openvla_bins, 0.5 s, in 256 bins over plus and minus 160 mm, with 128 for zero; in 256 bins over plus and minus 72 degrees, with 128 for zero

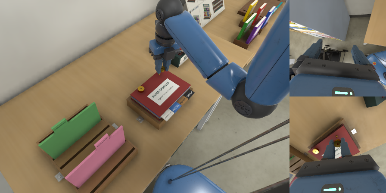R 65 -108 695, -1 59 81, 92 -31 24, 22. L -177 363 190, -65 50 57, 53 -23 82, 94. Base. Camera 611, 2 -59 -81

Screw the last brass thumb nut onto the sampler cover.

126 130 135 128 128 128 1 128 128 128 128 128 128 255 128 128 128
